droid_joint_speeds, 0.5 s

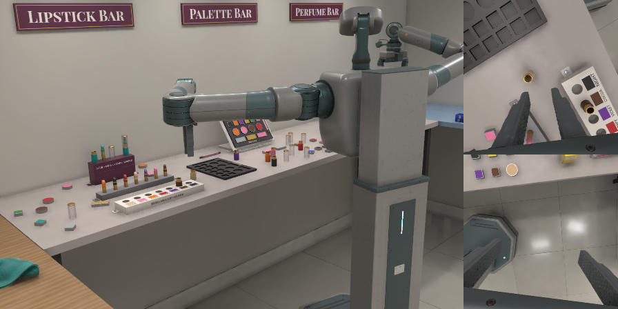R joints 161 80 -131 120 -65 110 -139, 381 -475 308, 0 0 -100, 0 -100 0, 128. L joints 99 84 -94 115 -87 94 -66, 454 519 127, -1 1 -100, -99 12 1, 36. Torso joints 686. Base. Camera -1314 1193 622, 87 -42 -26, -45 -89 -3

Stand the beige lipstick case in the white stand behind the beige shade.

[0.00, 0.00, 0.00, 0.00, 0.00, 0.00, 0.00, 0.00, 0.03, -0.05, -0.15, -0.01, -0.04, -0.13, 0.17, 0.72, 0.000, 0.000, 0.000, 0.000]
